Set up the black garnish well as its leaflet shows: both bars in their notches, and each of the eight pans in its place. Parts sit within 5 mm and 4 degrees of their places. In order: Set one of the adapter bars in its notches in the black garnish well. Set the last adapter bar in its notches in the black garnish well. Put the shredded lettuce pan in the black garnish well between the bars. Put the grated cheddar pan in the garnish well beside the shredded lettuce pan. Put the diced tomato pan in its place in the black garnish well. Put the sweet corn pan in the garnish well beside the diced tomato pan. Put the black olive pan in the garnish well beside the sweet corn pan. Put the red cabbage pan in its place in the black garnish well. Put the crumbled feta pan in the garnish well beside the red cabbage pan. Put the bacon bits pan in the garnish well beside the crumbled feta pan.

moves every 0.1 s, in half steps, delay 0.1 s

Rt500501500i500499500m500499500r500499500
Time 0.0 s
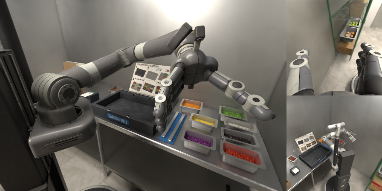C524 R531532300497546411402515511152t500408676i530590678m500590678r470590678e472524436

R505502504502496506500t500509500i500491500m500491500r500491500
R511506512506488513500t500512500i500488500m500488500r500488500
R519510521509478520500t500510499i500489499m500489499r500489499
R525514529510470529500t500508499i500490499m500490499r500490499
R533518538513462537500t500507500i500489500m500489500r500489500
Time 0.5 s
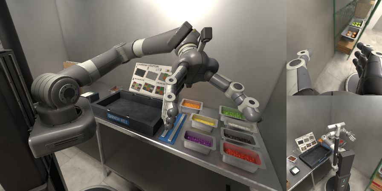C524 R535535304503551414400499496131t500421676i530575678m500575678r470575678e468516436

R538522544516452545500t500507500i500488500m500488500r500488500
R537524550517446546500t500507500i500488500m500488500r500488500
R536522553517444546500t500508499i500488500m500488500r500488500
R536522555516444545500t500508499i500488500m500488500r500488500
R534522557514444541500t500509499i500488500m500488500r500488500
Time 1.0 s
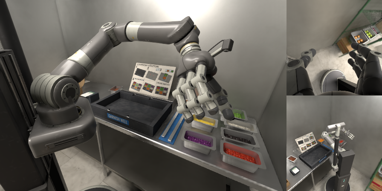C524 R547542320517570430428460443098t500433676i530554678m500554678r470554678e456490428

R530522557516442540500t500510500i500488500m500488500r500488500
R527520557515440539500t500511500i500488500m500488500r500488500e470406421
R524518556515438536500t500511500i500488500m500488500r500488500e472412414
R523518557517436535500t500511500i500488500m500488500r500488500
R521516558516436533500t500511500i500488500m500488500r500488500
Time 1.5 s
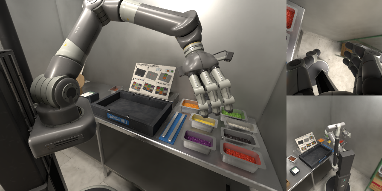C524 R553547335524584451483454413069t500446676i530538678m500538678r470538678e449467408

R520514557516434530500t500512500i500488500m500488500r500488500
R517512556517434527500t500512500i500495500m500495500r500495500
R513510554517432525500t500512500i500495500m500495500r500495500
R511508555518432522500t500512500
R510506556519432521500t500512500i500497500m500497500r500497500
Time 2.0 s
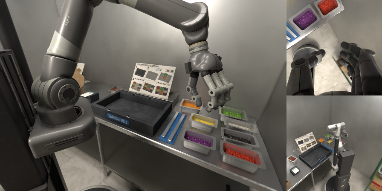C524 R558551351523595479550470419041t500463676i530527678m500527678r470527678e450456385

R508504553520430518500t500503500i500498500m500498500r500498500
R506504551520430515500t500511497i500493498m500493498r500493498
R503502549521430512500t500502500i500499500m500499500r500499500
R503502549520430511500t500512497i500495499m500495499r500495499
R500502546520430511500t500501501i500503501m500503501r500503501
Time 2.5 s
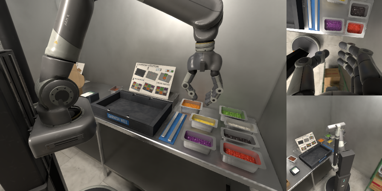C524 R559551367513599509594491467026t500473675i530522677m500522677r470522677e456455375

R499504544520430508500
R498504543519430506500
R494504543519428506500t500498501
R494508543518428505500
R494510543514428503500e543522502
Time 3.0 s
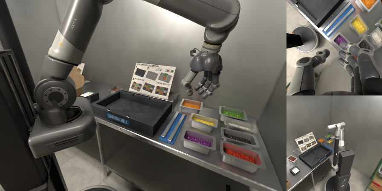C524 R558552380494596528594496534028t500473676i530525678m500525678r470525678e467459371

R492510542513428501500e539524504
R494510543512428499500e537522504
R495512542510428498500
R495512545509428496500
R496510547507428493500
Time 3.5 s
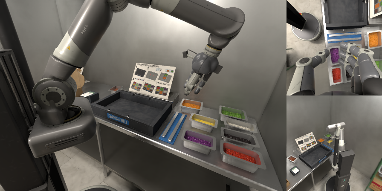C524 R556554392476593527550488586028t500473676i530525678m500525678r470525678e477465373

R498508550508428490500
R502506552508428490500
R505504553508428487500
R507502559507428485500
R509500562507430483500
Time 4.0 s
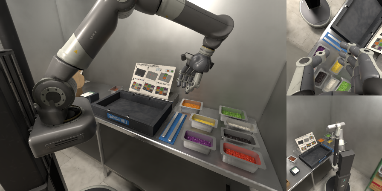C524 R557556406472595514481480596029t500473676i530525678m500525678r470525678e481469376

R509496566506430481500
R512490570507430478500e495506528
R513486569507436478500
R510486564506446481500
R508486550506458484500
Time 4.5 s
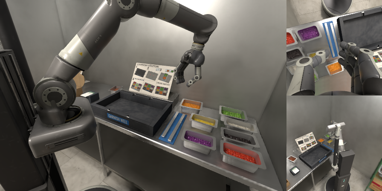C524 R560553425484599506425484564029t500473676i530525678m500525678r470525678e481471383

R508488536504470488500
R505492521503482493500
R501496509
R501498502502498499500
R500500500
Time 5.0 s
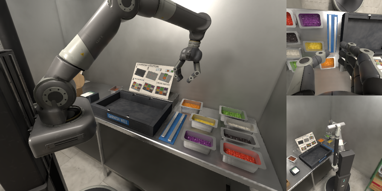C524 R562551430489599506415488551029t500473676i530525678m500525678r470525678e480471384

hold
hold
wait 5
R500502500
R500508500e498508501
R500518500e498518501
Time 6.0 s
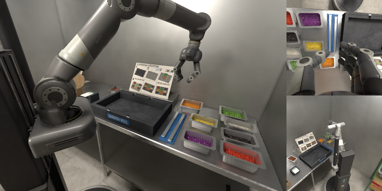C524 R562552430490599506415488551029t500473676i530525678m500525678r470525678e480472384

R498528501e498528501
R500534500e498536501
R500542500e500540500
R500550500e502540499
R499546498e500538500
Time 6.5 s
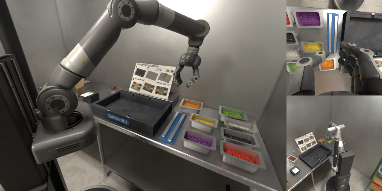C524 R561562430490599506415488551029t500473676i530525678m500525678r470525678e480482384

R499540498e500538500
R500538500e500538500
R500536500e500538500
R500538500e500540500
R500540500e500540500
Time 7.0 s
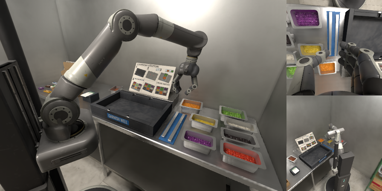C524 R561573430489599506415488551029t500473676i530525678m500525678r470525678e480492384

R500540500e500540500
R500538500e500540500
R500540500e500540500
R500538500e500538500
R499536498e500538500
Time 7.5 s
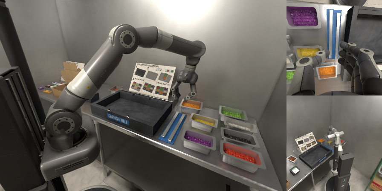C524 R561584430489599506415488551029t500473676i530525678m500525678r470525678e480504384

R499538498e499540498
R500542500e500542500
R500542500e500540500
R500540500e500540500
R500538500e500540500
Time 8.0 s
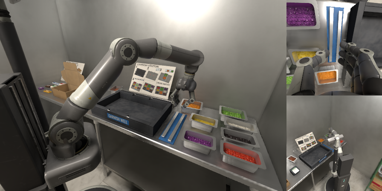C524 R561596430489599506415488551029t500473676i530525678m500525678r470525678e480515384

R500536500e500540500
R500540500e500540500
R500538500e500540500
R500538500e500540500
R500538500e500540500
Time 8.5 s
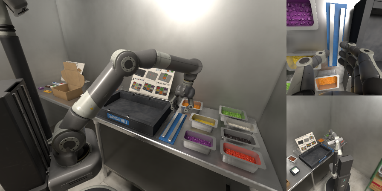C524 R561606430489599506415488551029t500473676i530525678m500525678r470525678e480526384

R500534500e498538501
R500524500e497534499
R500514500e499522498
hold
hold
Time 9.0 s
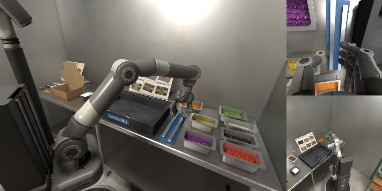C524 R561613430490599506415488551029t500473676i530525678m500525678r470525678e480533384

hold
hold
R500528507
R502554513
R502560510
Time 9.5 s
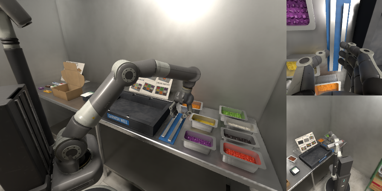C524 R562619431489599506415488551029t500473676i530525678m500525678r470525678e481534385

R499550503
R499546498
R499550498
R500546500
R503536498
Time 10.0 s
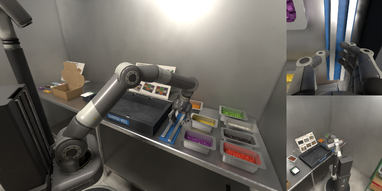C524 R562633432489599506415488551029t500473676i530525678m500525678r470525678e484537386

R518520487502500503500
R532512480506500508500
R526510485507500510500
R507508495506500508500
R498506501503500505500
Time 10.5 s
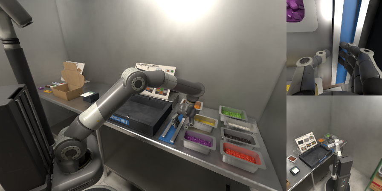C524 R566636429483598510416481550028t500474675i530525678m500525678r470525678e490543384

Rt500498501
hold
Rt500502501i500496500m500496500r500496500
Rt500503501i500495500m500495500r500495500
Rt500504501i500495500m500495500r500495500
Rt500504500i500495500m500495500r500495500
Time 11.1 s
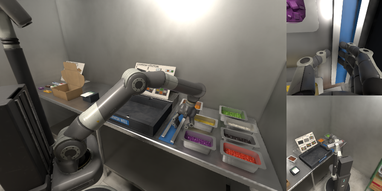C524 R567636429483598510416480550022t500477676i530522678m500522678r470522678e491543384

Rt500504500i500495500m500495500r500495500
Rt500505499i500497499m500497499r500497499
Rt500515494i500492497m500492497r500492497
Rt500525488i500487494m500487494r500487494
Rt500528486i500486494m500485494r500485494
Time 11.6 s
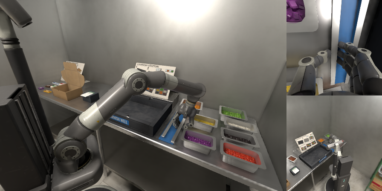C524 R566636429483598510416480550016t500480675i530518678m500519678r470519678e491543384

Ri500485494
hold
hold
R497494502499500498500
R495480503
R495460503499500498500
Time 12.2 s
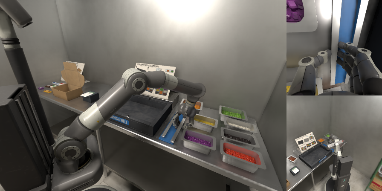C524 R566634429483598510416480550015t500480675i530518677m500518678r470518678e490542384

R495446503
R492436506
R484430509
R479428512
R468432517
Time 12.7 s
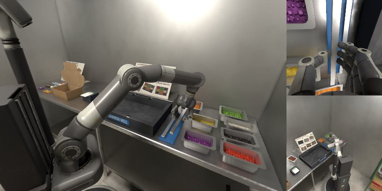C524 R563617431484598510416481550015t500480675i530518677m500518678r470518678e485537383

R437450536
R404470554e433452512
R389486565497498499500
R387496566
R388500563
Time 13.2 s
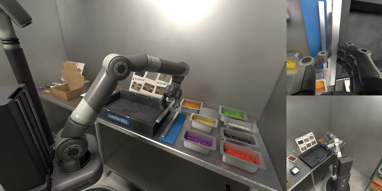C524 R538610446484598509415482550015t500480675i530518677m500518678r470518678e468525385

R386498564
R388498563
R391498563500498500500
R389498565
R386498564
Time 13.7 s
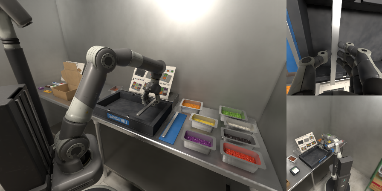C524 R507610464485598509415482549015t500480675i530518677m500518678r470518678e454519386

R388498563
R390498562500498500500
R391500563
R391502563
R405502553500500500500
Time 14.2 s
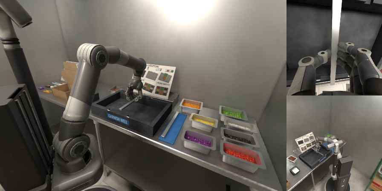C524 R476610482485599508414483549015t500480675i530518677m500518678r470518678e445518390

R425502542
R451510527
R474518515
R492512506
R497502499
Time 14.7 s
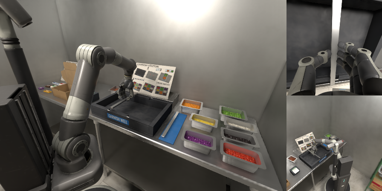C524 R464613489485599508415483549015t500480675i530518677m500518678r470518678e443519394

R499498498
hold
hold
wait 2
R492506506494500492500
R482512510490500482500
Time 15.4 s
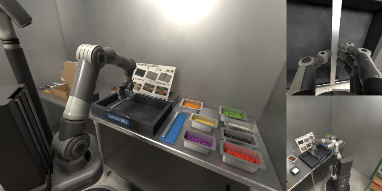C524 R464613489487599506414486549015t500480675i530518677m500518678r470518678e442519394

R476514512490500482500
R480512509493500486500
R487510506
R490508507501500497500
R496504505
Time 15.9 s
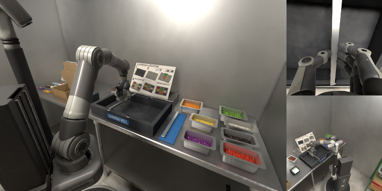C524 R459617492498600501413498550015t500480675i530518677m500518678r470518678e439520399

R497502507
R497500507
R495502503
R497502502501500502500
R497504499502500503500
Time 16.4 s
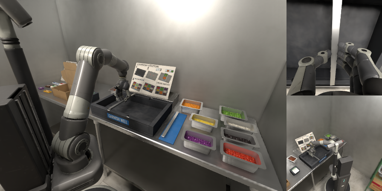C524 R458617493498600501413497550015t500480675i530518677m500518678r470518678e439521399

R501506497507500510500
R502506496510500518500
R505508497510500518500e510498490
R505508497506500513500
R502504499503500508500
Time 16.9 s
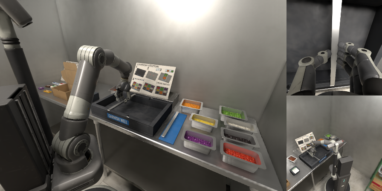C524 R459620493487599508414484549015t500480675i530518677m500518678r470518678e442520397

hold
hold
hold
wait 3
Rt500514495i500493498m500492498r500492498
R500502500t500499500i500499500m500499500r500499500
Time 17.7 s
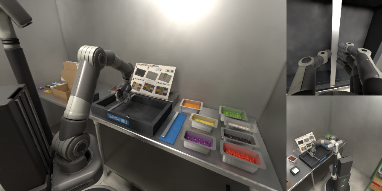C524 R459620493484598509415482549015t500480675i530518678m500519678r470519678e442520397

Rt500498500i500501500m500501500r500501500
Rt500498500i500503500m500503500r500503500
Rt500497500i500504500m500504500r500504500
R501500497
R499494498
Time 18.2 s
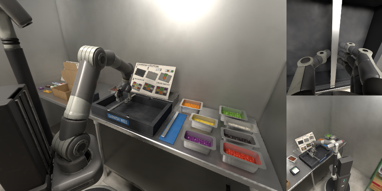C524 R459620492484598509415482549024t500476675i530523678m500523678r470523678e442520397

R500488500t500498500i500502500m500502500r500502500
R500474500t500498500
R503460498502500499500t500499500m500501500r500501500
R515446490510500493500
R532442480519500485500
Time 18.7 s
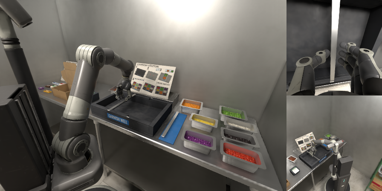C524 R461610491488598514414483548027t500474675i530524678m500524678r470524678e440517392

R562456460528500478500
R591476442535500473500
R607490433535500473500
R610498434532500476500
R609502437527500479500
